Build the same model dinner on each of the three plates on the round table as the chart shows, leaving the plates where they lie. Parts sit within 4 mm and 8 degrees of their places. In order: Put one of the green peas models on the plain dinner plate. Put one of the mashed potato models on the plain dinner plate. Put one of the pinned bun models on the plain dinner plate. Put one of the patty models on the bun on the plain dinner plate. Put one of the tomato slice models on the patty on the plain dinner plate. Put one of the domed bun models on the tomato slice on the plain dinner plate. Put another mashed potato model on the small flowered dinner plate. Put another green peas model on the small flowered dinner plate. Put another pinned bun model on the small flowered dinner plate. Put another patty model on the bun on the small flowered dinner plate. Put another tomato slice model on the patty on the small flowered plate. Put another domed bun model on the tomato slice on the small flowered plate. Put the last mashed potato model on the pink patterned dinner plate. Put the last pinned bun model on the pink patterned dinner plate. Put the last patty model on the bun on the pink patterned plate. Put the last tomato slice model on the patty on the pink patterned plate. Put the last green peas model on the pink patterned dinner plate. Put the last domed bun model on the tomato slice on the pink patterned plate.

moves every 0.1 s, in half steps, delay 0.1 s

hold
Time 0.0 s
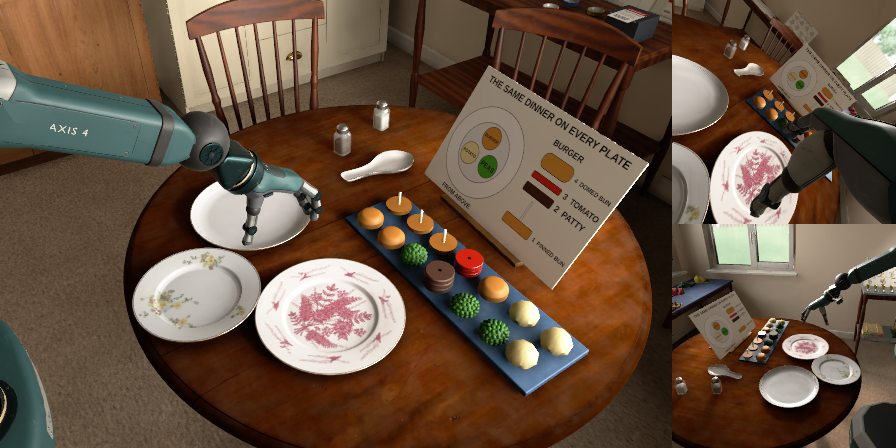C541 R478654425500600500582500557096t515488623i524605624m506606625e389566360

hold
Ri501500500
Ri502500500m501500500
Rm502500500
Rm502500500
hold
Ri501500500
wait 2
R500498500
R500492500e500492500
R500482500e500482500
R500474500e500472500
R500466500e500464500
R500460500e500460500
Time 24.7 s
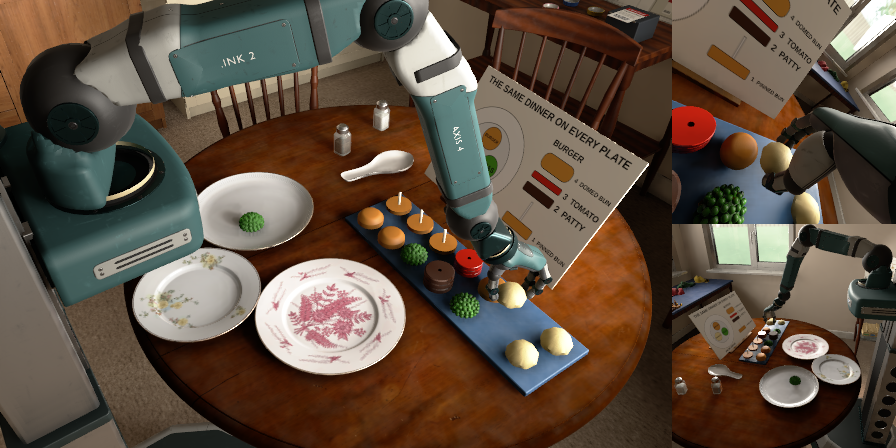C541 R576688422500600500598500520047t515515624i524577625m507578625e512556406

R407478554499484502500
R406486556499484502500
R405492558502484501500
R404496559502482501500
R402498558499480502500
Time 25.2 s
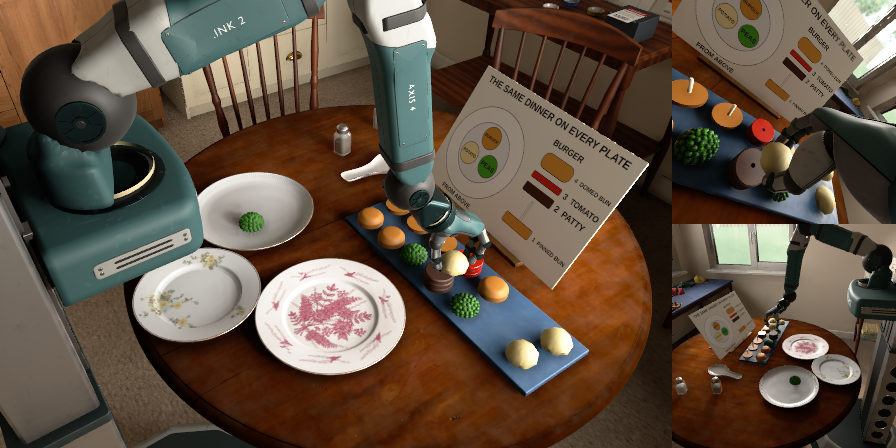C541 R551683436501600500594499534047t515515624i524577625m507578625e505545416

R402502558499478502500
R402502558500478500500
R404502559500476500500
R404502559500476500500
R402504558502474501500
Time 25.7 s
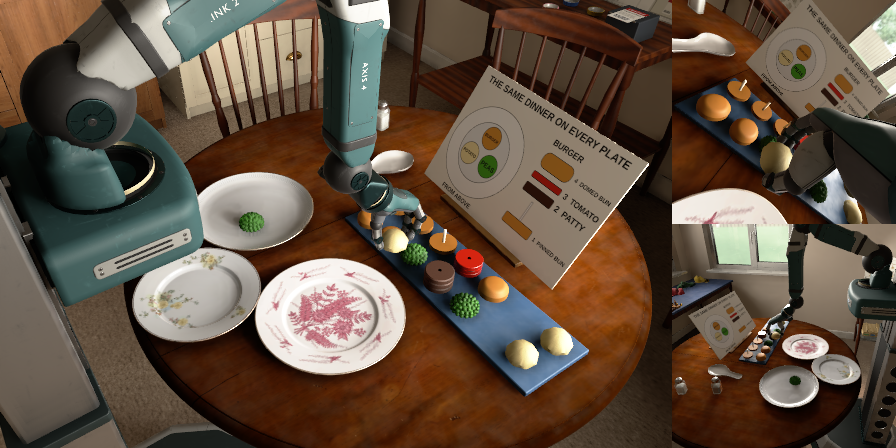C541 R525683451501600500585500553047t515515624i524577625m507578625e497543430

R401504560501474503500t502515498i499493499m499492498
R402504558499472502500
R401504557500470500500
R402504558502470501500
R400504559502470501500
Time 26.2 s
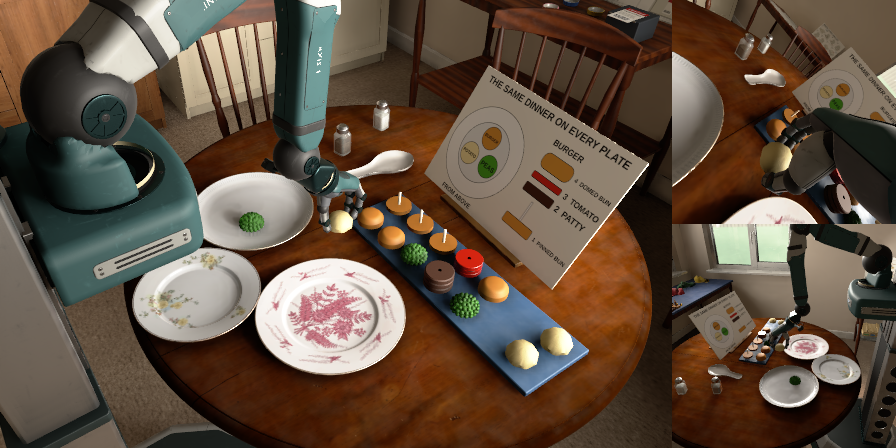C541 R500684466501600500569500573047t516515624i524577625m506577625e485543445

R400502559502470501500
R401502557499468502500
R401502557499468502500
R401502557502470501500
R401502557502470501500
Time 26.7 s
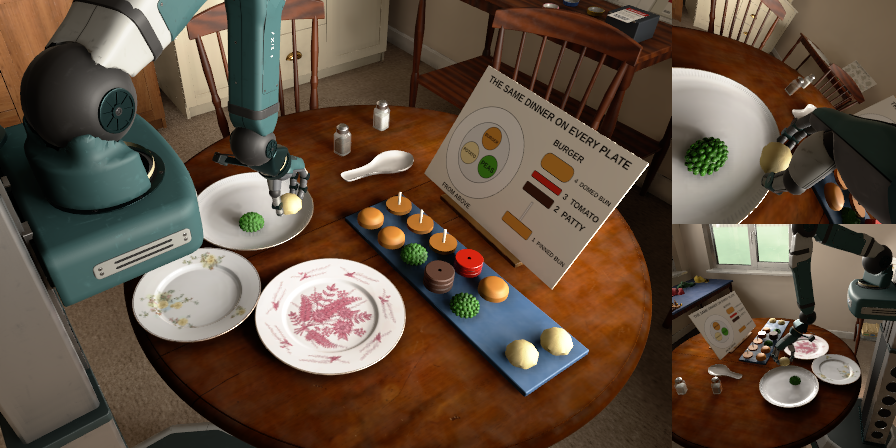C541 R474685481500600499545500589047t516515624i524577625m506577625e467544459

R405506555500472500500
R414512547500476500500
R429514537500480500500
R447514527500486500500
R465514516502492501500
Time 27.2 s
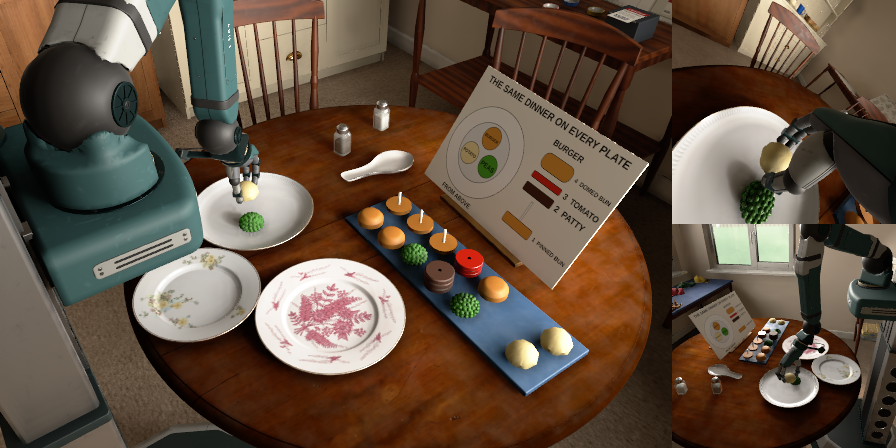C541 R451687493500600500522500598047t516515624i524577625m506577625e449546467

R482508508502496501500
hold
R497500501
Rt500515498m500493498
hold
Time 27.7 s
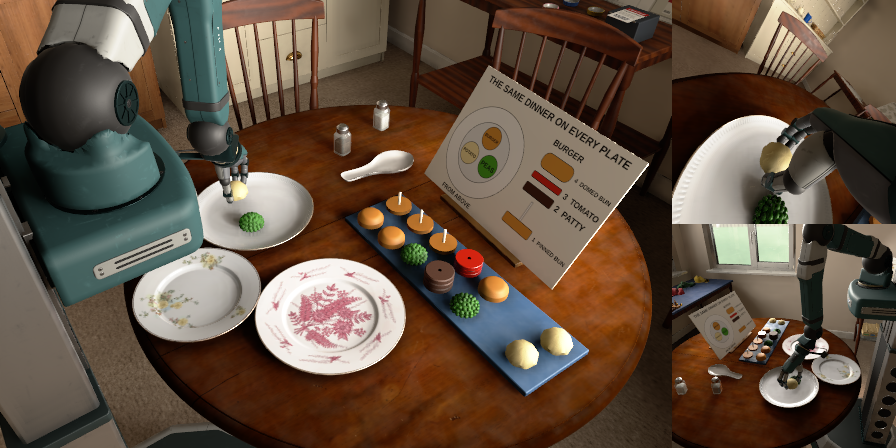C541 R446689496500600500518500598047t516515624i524577625m506577625e445548468

R500512500
R500526500
R500536500
R501538503
R500530500
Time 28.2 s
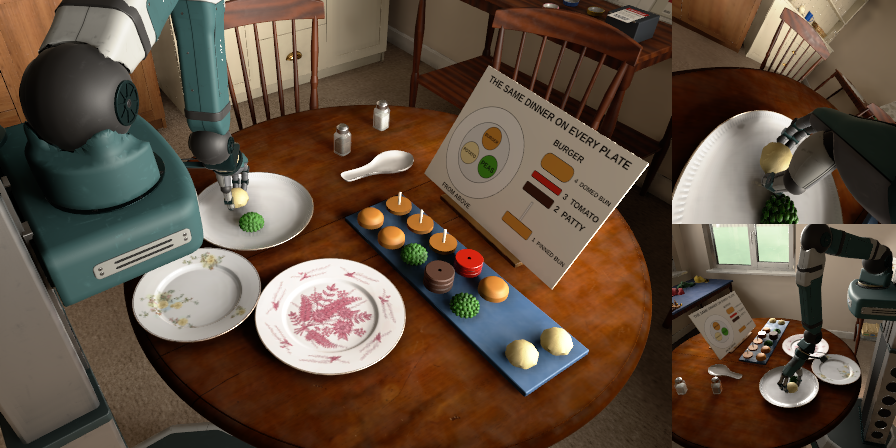C541 R446695496500600500518500598047t515515624i524577625m506577625e445553470

R501520498t500512499i499494500m500494499
Rt500504500i500498500m500498500
Rt500499500i500501500m500501500
Rt500497500i500503500m500503500
Rt500497500i500504500m500504500
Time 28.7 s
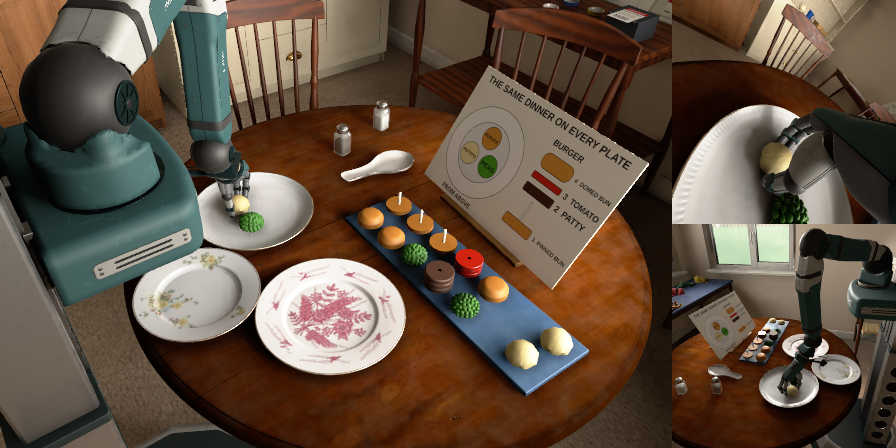C541 R446699496500600500518500598050t515513625i524578625m506579625e446558471

hold
hold
R500484500i500501500
R500470500i500501500
R507462497500502500500
R518462492500504500500t500498500i500503500m500503500
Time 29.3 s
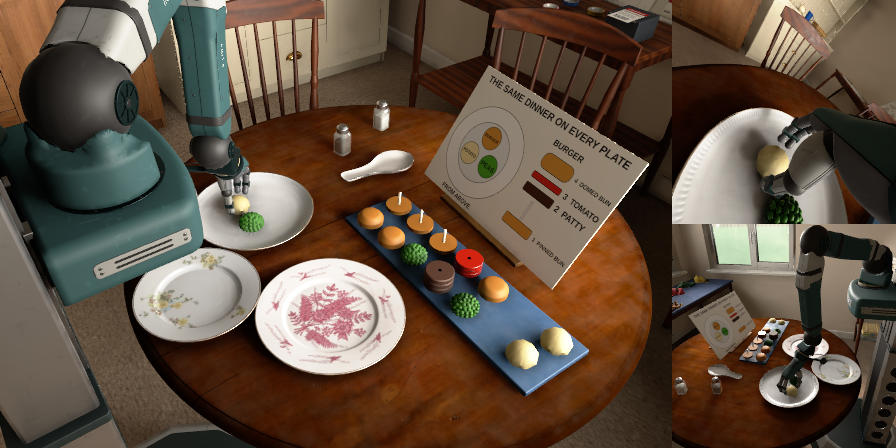C541 R446696496500600500518500598056t515511625i524581626m506582625e445555470

R539468486498510499500
R562476478498516499500
R582484472500522500500
R594488467501524498500
R600488464499524497500
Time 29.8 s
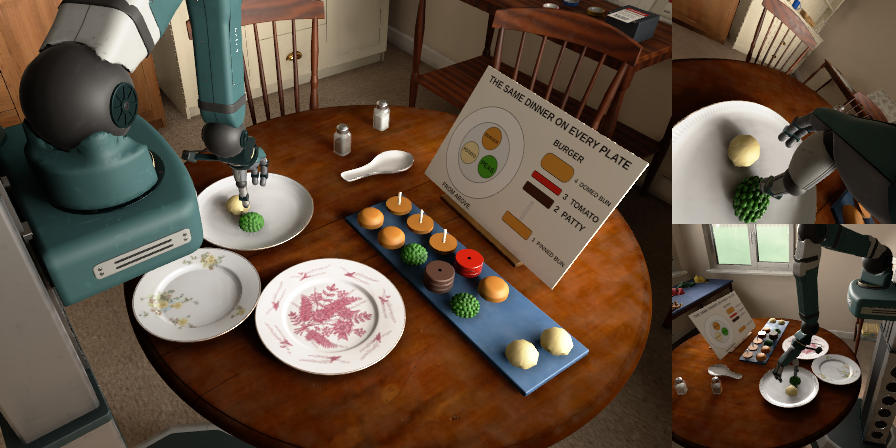C541 R459688492500600500529500596060t515509625i524584626m506585625e455547465

R604488462498524496500
R606488463498522496500
R605490465498522496500
R605494465499522495500
R606494463497520493500
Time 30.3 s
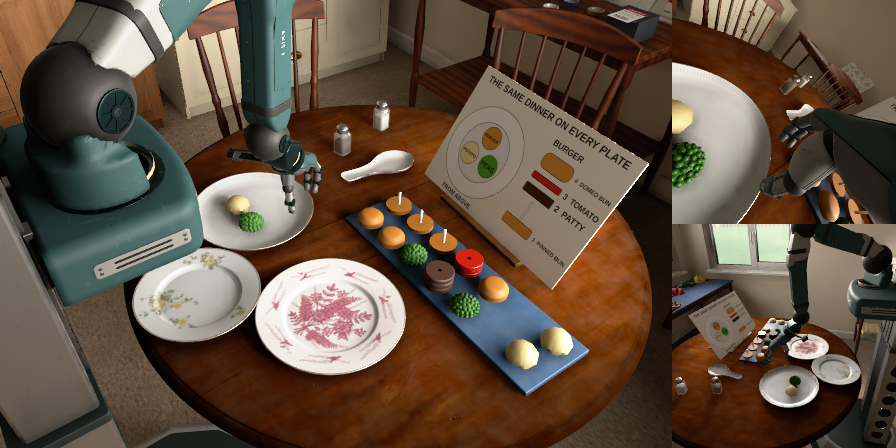C541 R486685483503600498549500587060t515509625i524584626m506585625e473544456

R606494463496518495500
R606494463496518495500
R606494463496518495500
R606494463498516496500
R605494465498516496500
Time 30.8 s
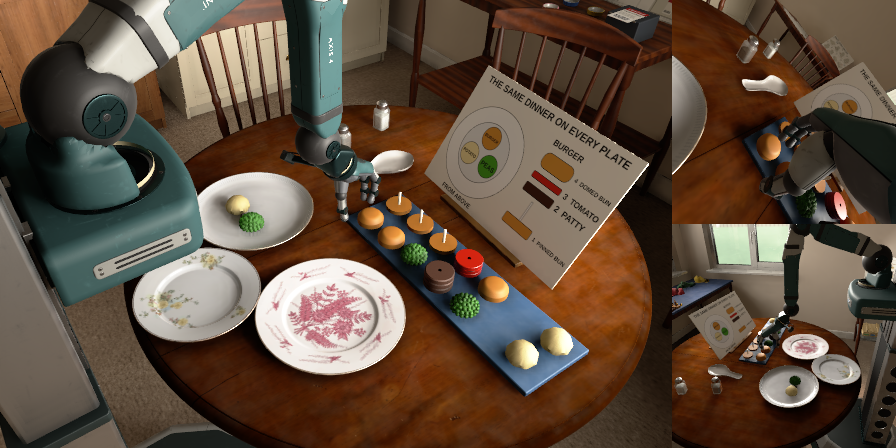C541 R513683473506600495564500577060t515509625i524584625m506585625e487543444

R604496466498514496500
R605500472498514496500
R602506477497512498500
R590510481498510499500
R574514486499508497500
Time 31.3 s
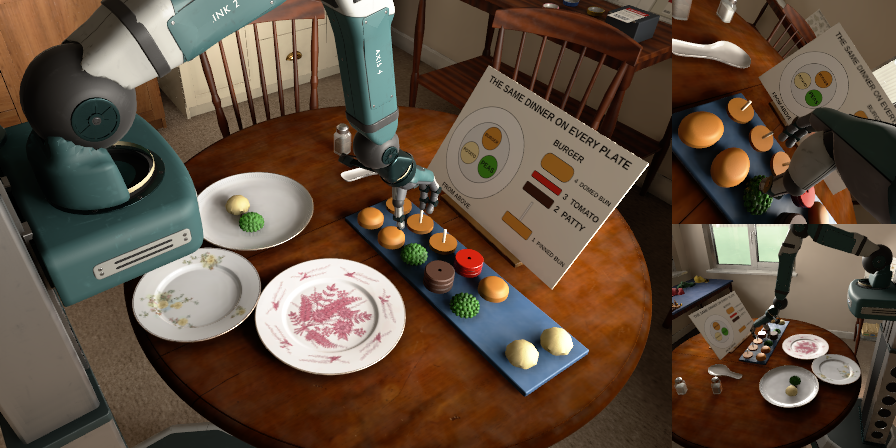C541 R541683466507599491574500568060t515509625i524584625m506585625e497546434

R553514489501506498500
R535510493500504500500
R516506496500502500500
hold
hold
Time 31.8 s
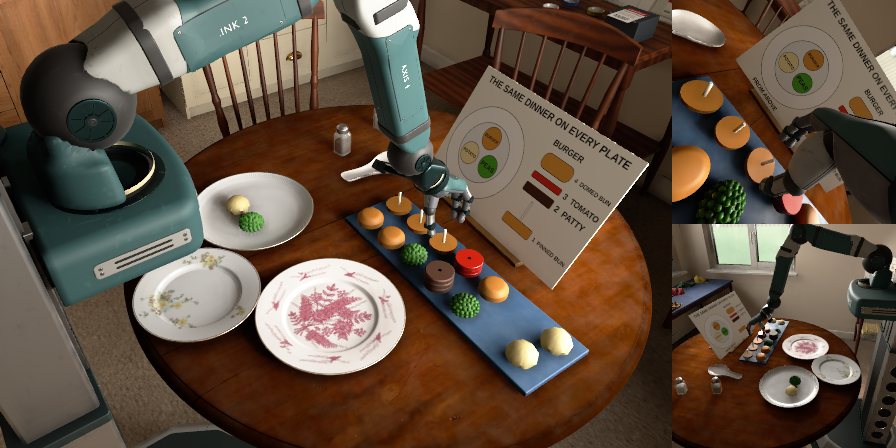C541 R554686464507599490577501564060t515509625i524584625m506585625e501552430

hold
R501510498
R501522498
R500528500
R500532500
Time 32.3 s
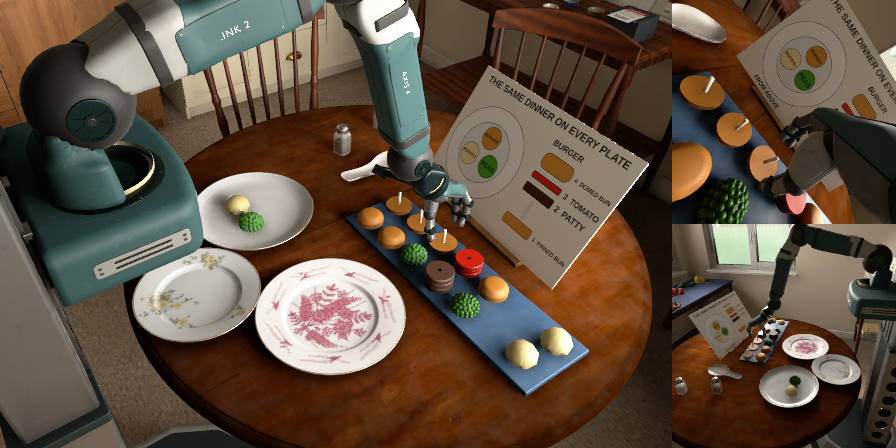C541 R554690463507599490577500564060t515509625i524584625m506585625e502554431

R500532500
R500530500
R500524500
R500516500
R498510499
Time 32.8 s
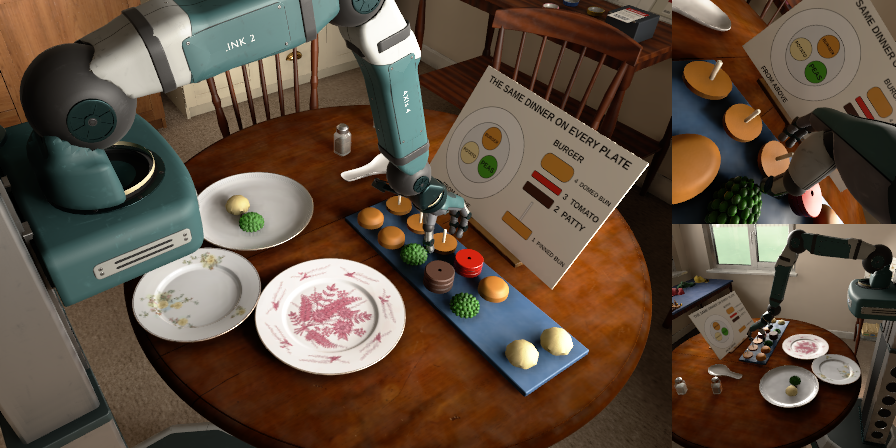C541 R555697464507599490577500564060t515509625i524584625m506585625e503562431

hold
hold
Rt500504500i500495500m500495500
hold
Rt500504500i500495500m500495500
R500500500t500504500i500495500m500495500
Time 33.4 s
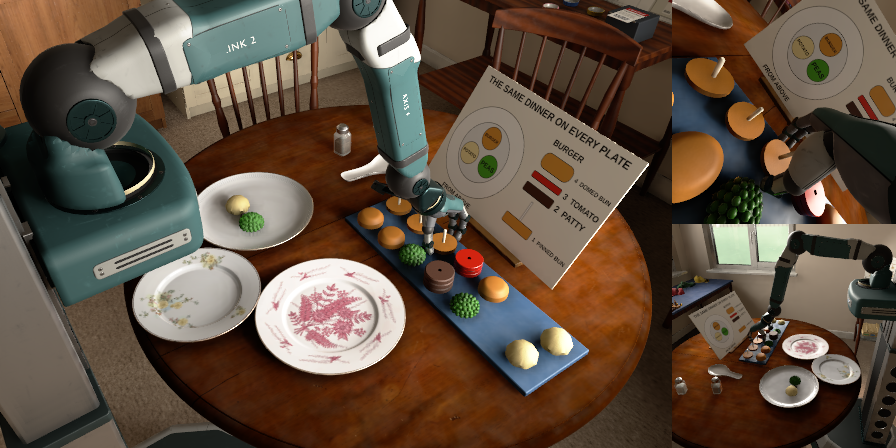C541 R554698464507599490577500564055t515512625i524581626m506581625e504563432

Rt500499500i500495500m500495500
Rt500502500i500499500m500499500
Rt501509499i499498499m500498499
Rt501516498i499496499m500496498
Ri499494499m500494498
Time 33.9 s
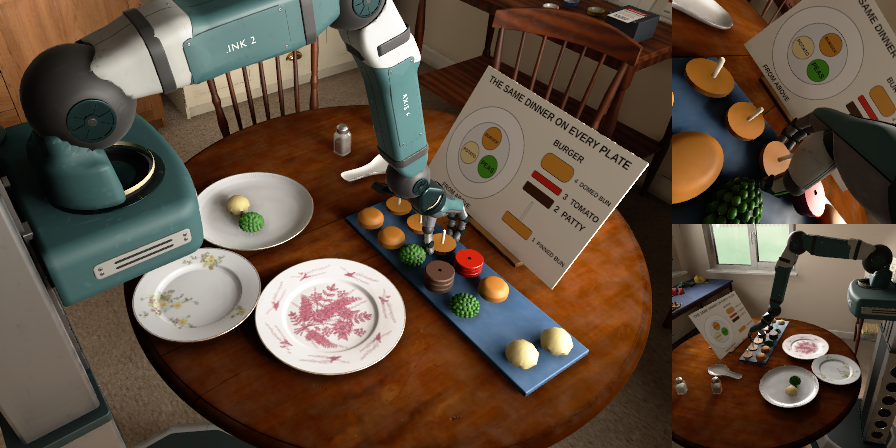C541 R554698464508599490577500564051t515512625i524578625m506578626e504563432

Rt500515498i499491499m500492498
hold
hold
R500484500m500492499
R496470500
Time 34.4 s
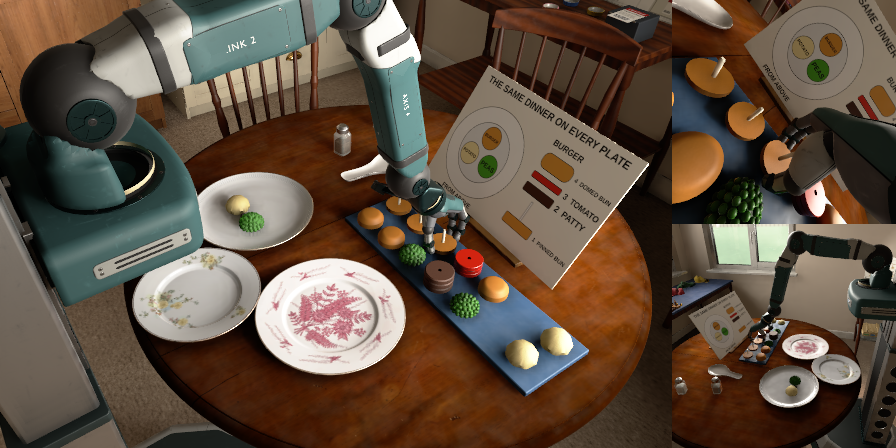C541 R554698464508599490577500564049t515514624i524578625m506578625e504563432

R477464500500498500500
R455462501500496500500
R430466505500492500500
R412472511500488500500
R402482521500484500500
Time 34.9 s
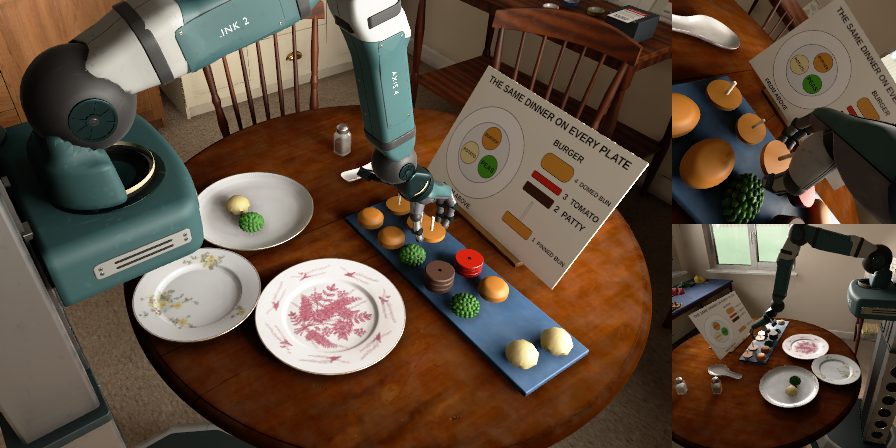C541 R545689464508599491575500566049t515514624i524578625m506578625e500552433

R397488532500482500500
R398494539499478502500
R399498545499476502500
R398504546499476502500
R398506546500476500500
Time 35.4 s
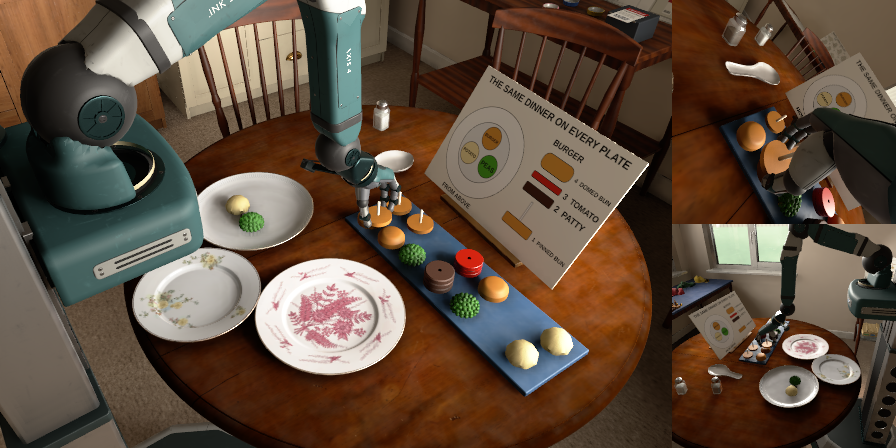C541 R519686472510599492562500579049t515514624i524578625m506578625e489546443

R398506546502476501500
R398506546500474500500
R396506545499472502500
R397506548499472502500
R397504548502474501500
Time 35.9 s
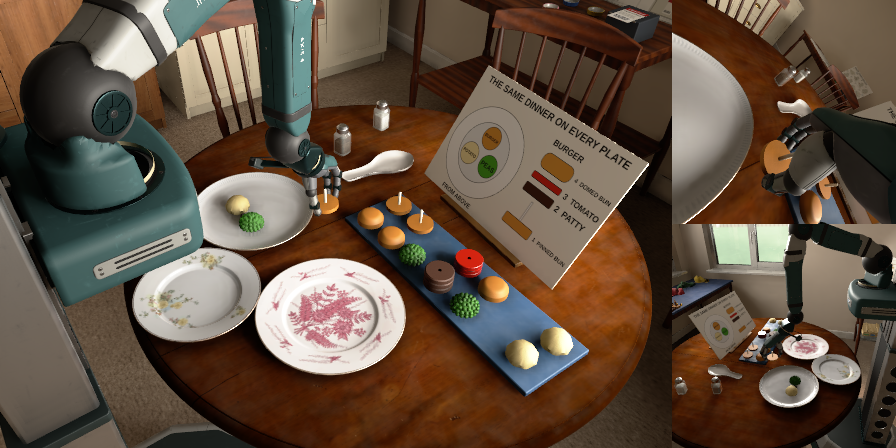C541 R492687484512599495541500591049t515514624i524578625m506578625e475547455

R401504546502474501500
R412504538500476500500
R427504533500480500500
R446504524502486501500
R462502517501492503500
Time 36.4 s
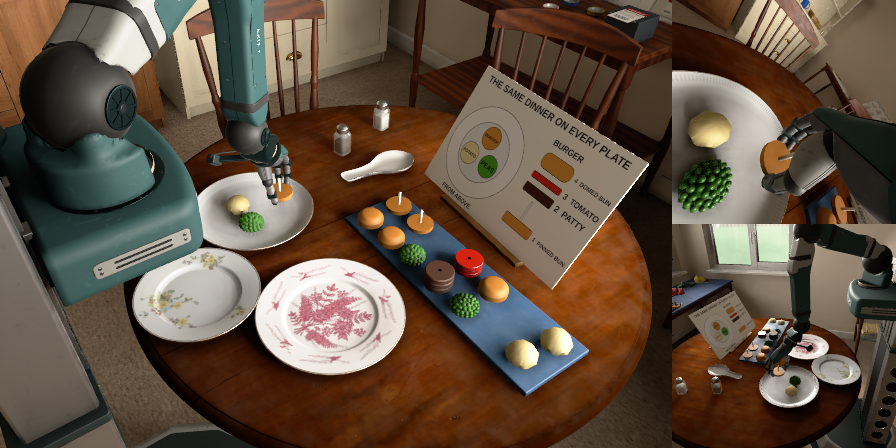C541 R468689495512599497519500598049t515514624i524578625m506578625e459548464

R479500508499496502500
R492500502500498500500
hold
hold
R499512502
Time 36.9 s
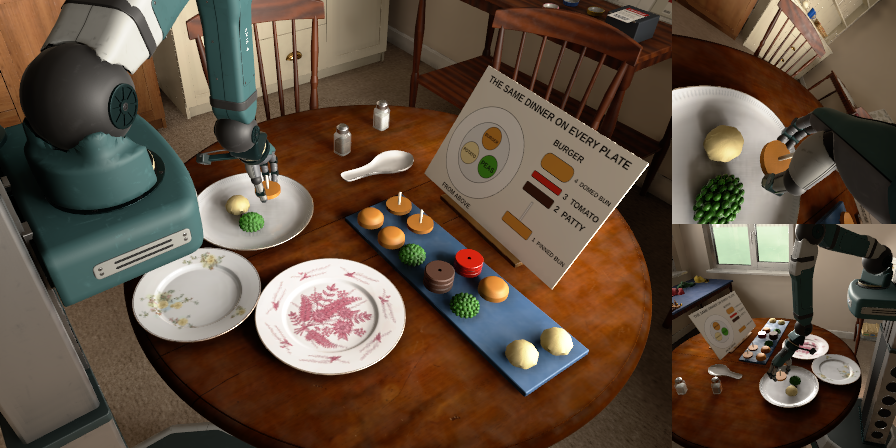C541 R463689497512599498515500599049t515514624i524578625m506578625e455548465

R499526502
R500536500
R500538500
R500530500
R500520500t501511499i500494500m500494499
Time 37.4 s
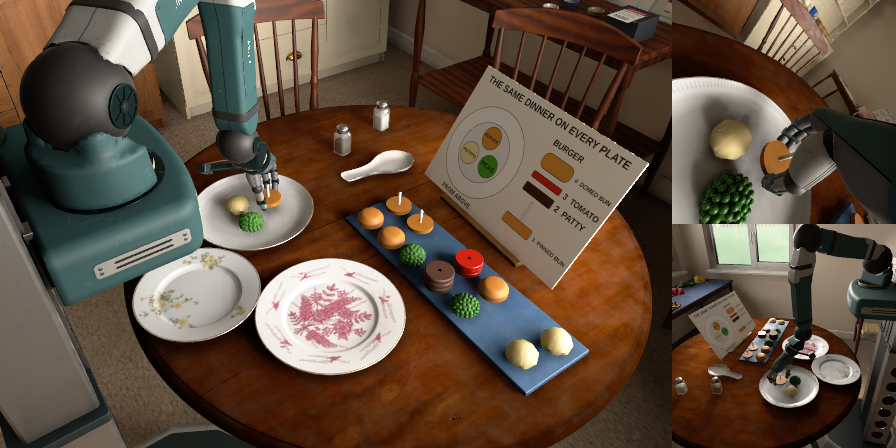C541 R463696497512599498515500599049t515514624i524578625m506578625e456555468

Rt500504500i500498500m500498500
Rt500499500i500501500m500501500
Rt500497500i500503500m500503500
Rt500496500i500504500m500504500
Rt500497500
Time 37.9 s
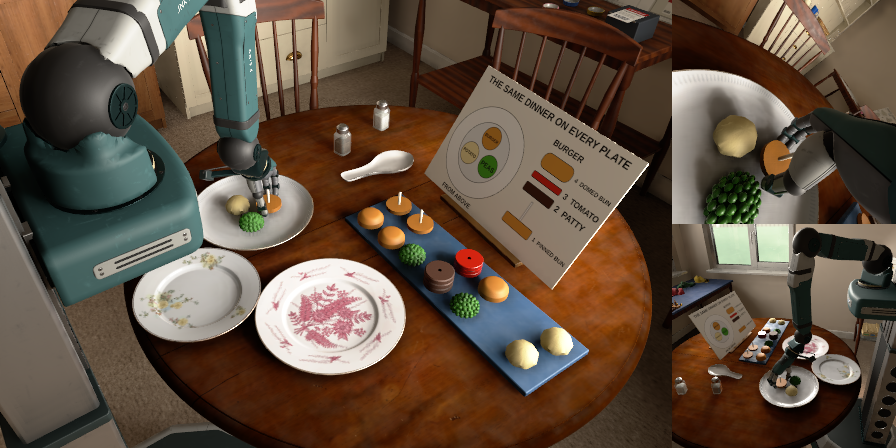C541 R463699497512599498515500599053t515512624i524580625m506580626e456558468

Rt500499500m500502500
R500496500
R500484500
R501470498
R507464492500502500500
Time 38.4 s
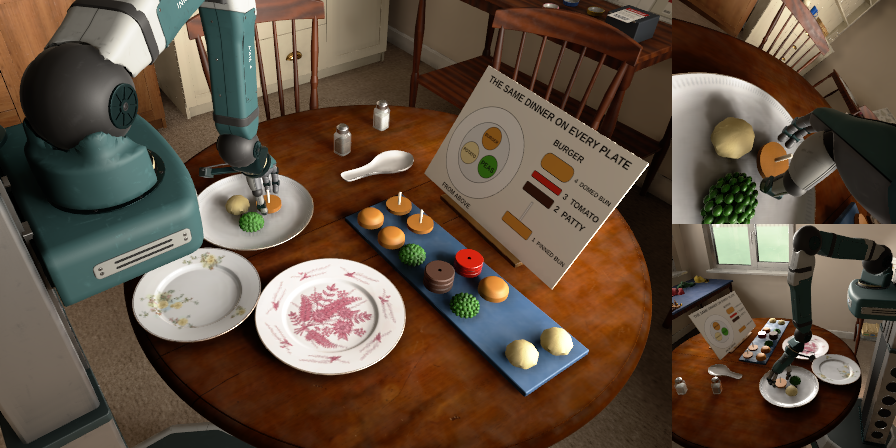C541 R463696497512599498515500599058t515510624i524582625m506583626e456556468

R517466487500506500500t500498500i500503500m500503500
R536478475500512500500
R557492462500518500500
R575498452499524502500
R586498442501530503500
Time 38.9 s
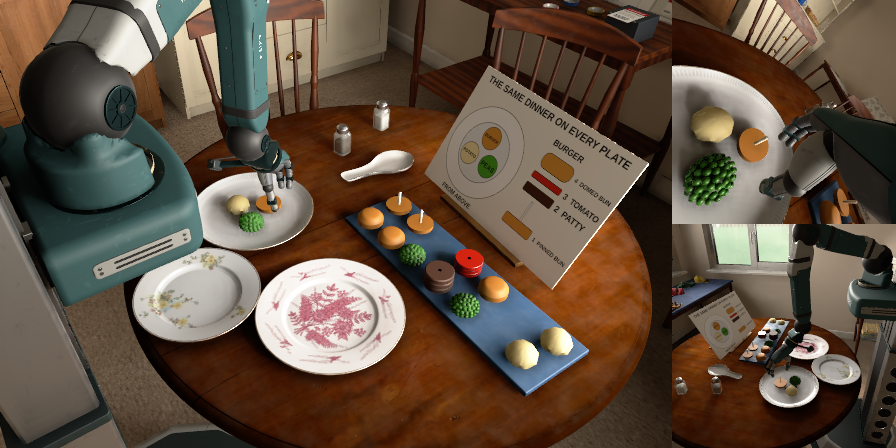C541 R473690490511599497525500597062t515508624i524585625m507586626e461550464

R591494438501534503500
R594490435501534503500
R592488436502536504500
R592490436502536504500
R593492437503534502500
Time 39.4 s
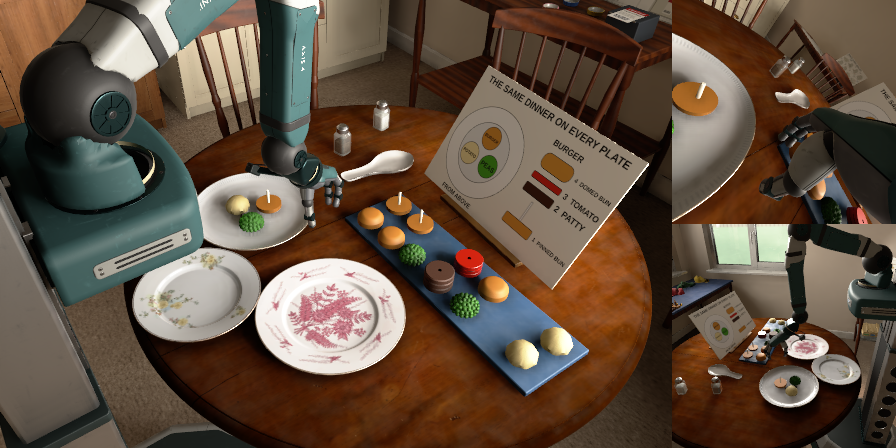C541 R496688474506600496555500584063t515508624i524585625m507586626e479548453

R593492437503534502500
R593492434502536504500
R594492432502534504500
R594492432503534502500
R594490432503532502500
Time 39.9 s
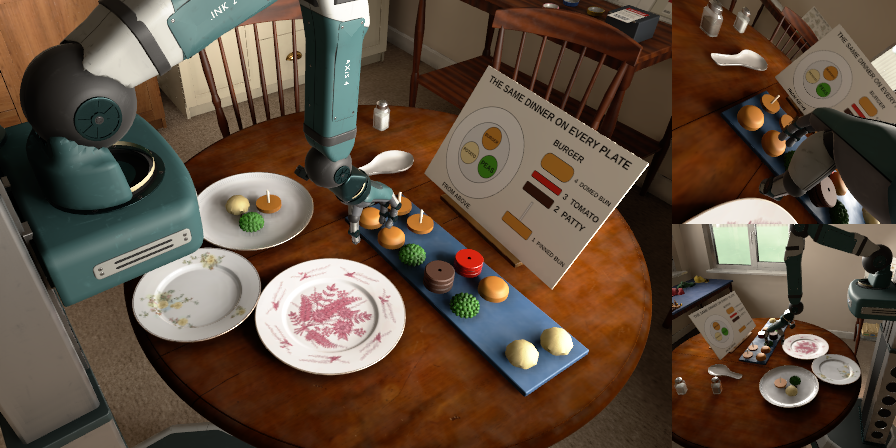C541 R520686458502600498579500562063t515508624i524585625m507586626e494546437

R592490431502530501500
R590492435502528501500
R579496442502522501500
R565500450500518500500
R548502463500512500500
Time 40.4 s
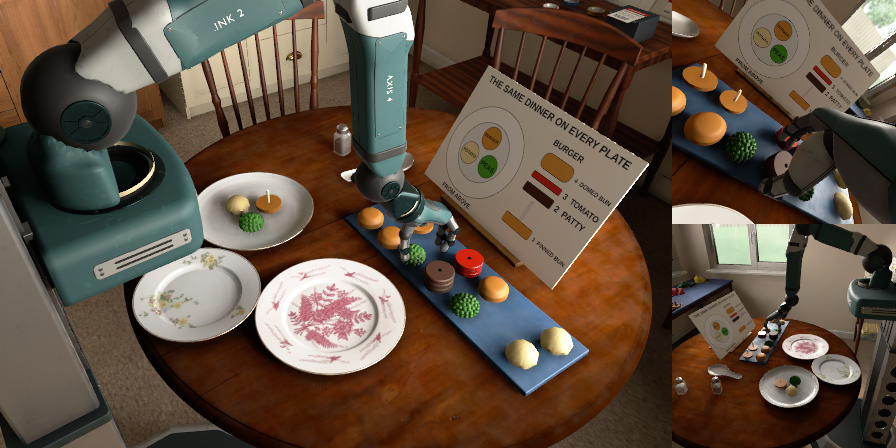C541 R543684442500600500592500540063t515508624i524585625m507586626e503545422

R531502474501508498500
R516502484
hold
R501500498
hold
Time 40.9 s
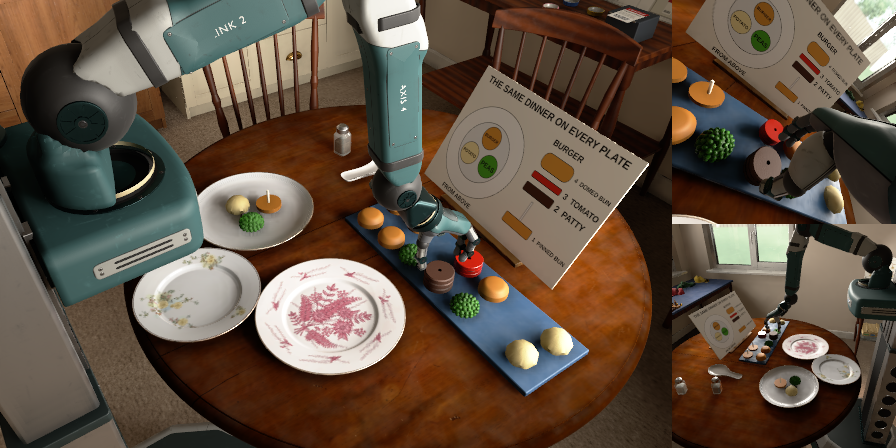C541 R549685438500600500594500535063t515508624i524585625m507586626e505546417

R500502500
R499510502
R499520502
R499526502
R500528500
R500522500
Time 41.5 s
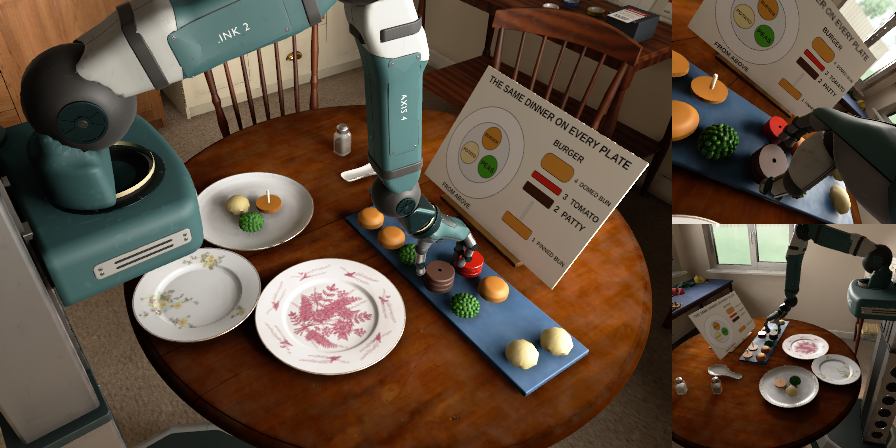C541 R548689438500600500594500535063t515508624i524585625m507586626e506550418

R500516500
R500508500
hold
hold
Rt500505500i499495500m500495500
hold
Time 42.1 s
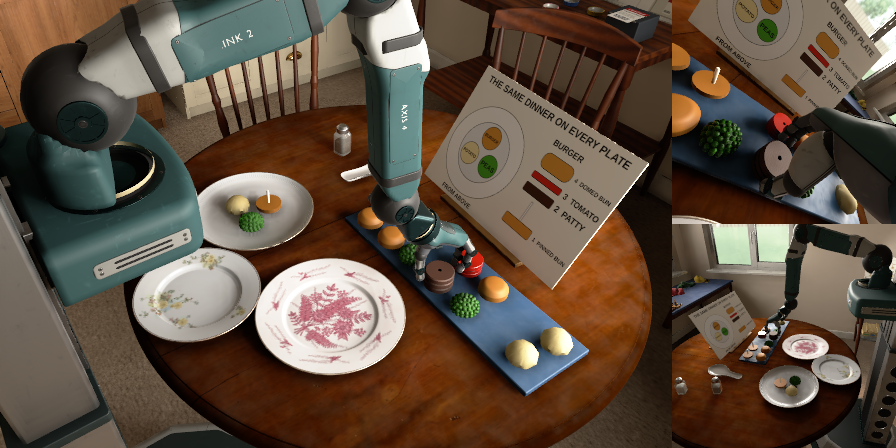C541 R549692438500600500594500535062t515508624i524585625m507586626e507553418

R500502500t500505500i500495500m500495500
Rt500504500i500495500m500494500
R500500500t500504500i500495500m500494500
Rt500499500i500495500m500499500
Rt500503500i500499500m500499499
